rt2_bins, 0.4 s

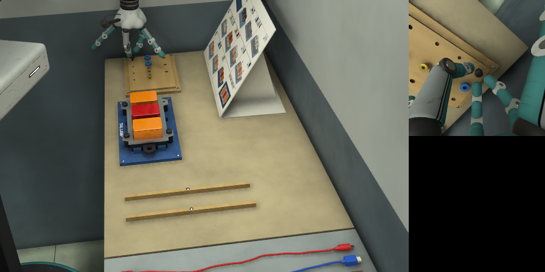R 216 643 58, -6 -3 -100, -6 100 -3, 24, tips 0 -20 147, 113 -36 129, 12 16 147, -12 16 146, -113 -37 129. Base. Camera 881 -985 901, -21 80 -57, 97 23 -3

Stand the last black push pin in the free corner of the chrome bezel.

0 127 134 118 128 128 128 216 128 128 128 128 128 128 128 128 128 128 128 128 128 128 128 128 128 128
